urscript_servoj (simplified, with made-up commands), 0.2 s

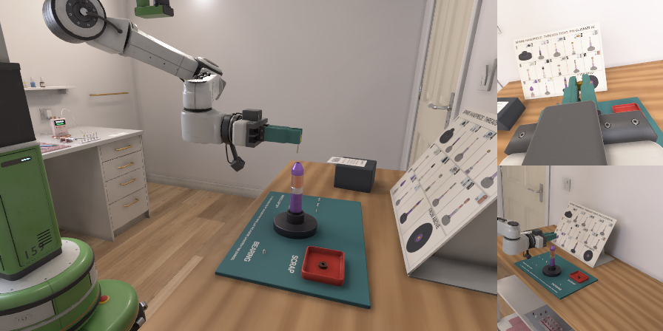R joints -63 71 114 130 29 -72 -94, 869 0 224, 100 0 -5, 0 -100 0, 8. Torso joints 482. Base. Camera 965 -584 340, -31 90 -29, 95 32 0
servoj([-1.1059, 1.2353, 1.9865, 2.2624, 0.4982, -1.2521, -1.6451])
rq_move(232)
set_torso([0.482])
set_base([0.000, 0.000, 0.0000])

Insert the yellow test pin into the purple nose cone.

servoj([-1.1310, 1.2012, 2.0340, 2.2326, 0.6136, -1.2269, -1.6840])
rq_move(255)
